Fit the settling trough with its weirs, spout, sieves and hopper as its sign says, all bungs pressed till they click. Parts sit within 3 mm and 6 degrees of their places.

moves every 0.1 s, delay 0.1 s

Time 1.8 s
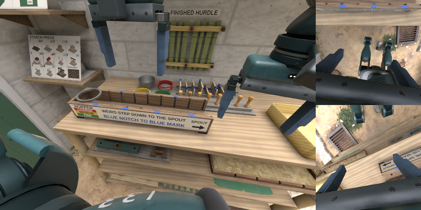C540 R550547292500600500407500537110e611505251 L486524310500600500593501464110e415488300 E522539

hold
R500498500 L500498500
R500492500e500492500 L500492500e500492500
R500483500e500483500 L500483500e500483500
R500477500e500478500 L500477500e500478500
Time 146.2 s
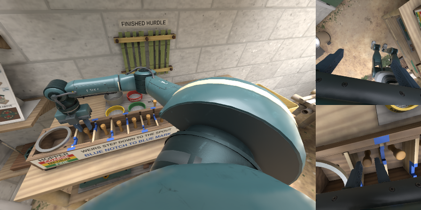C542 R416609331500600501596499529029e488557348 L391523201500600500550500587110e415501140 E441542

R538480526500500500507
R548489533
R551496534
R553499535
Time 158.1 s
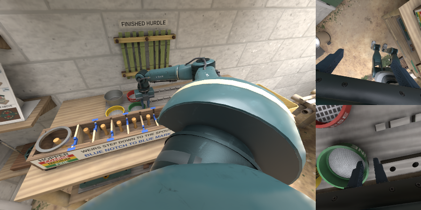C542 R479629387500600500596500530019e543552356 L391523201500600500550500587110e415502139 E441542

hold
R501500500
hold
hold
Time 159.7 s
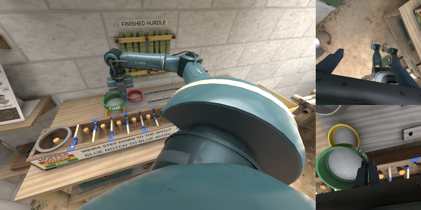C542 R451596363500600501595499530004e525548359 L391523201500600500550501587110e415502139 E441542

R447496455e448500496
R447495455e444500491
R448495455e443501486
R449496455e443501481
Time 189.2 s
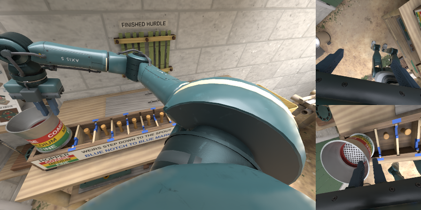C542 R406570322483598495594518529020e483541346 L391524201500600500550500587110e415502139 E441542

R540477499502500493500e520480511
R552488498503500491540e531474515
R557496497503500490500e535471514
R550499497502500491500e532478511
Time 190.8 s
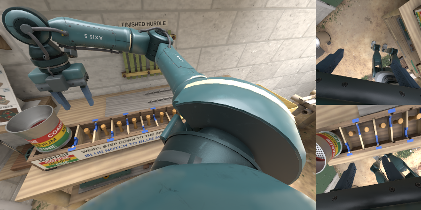C542 R436564320500600500596500529060e500528354 L391524201500600500550500587110e415502139 E441542

done
